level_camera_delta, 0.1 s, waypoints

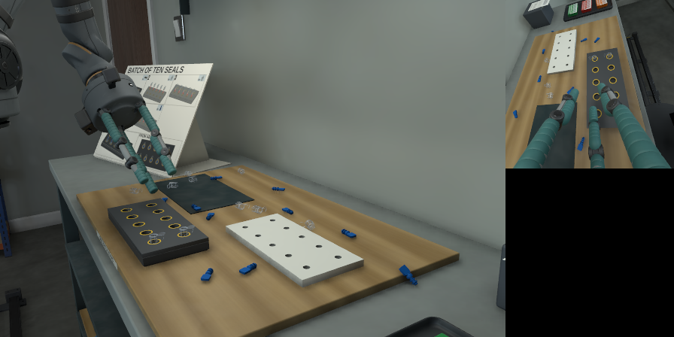R -176 190 717, 48 69 -54, -50 -29 -82, 44. Base. Camera 278, -1 25 97, 100 4 0

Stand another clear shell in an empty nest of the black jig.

R488502580554549495500
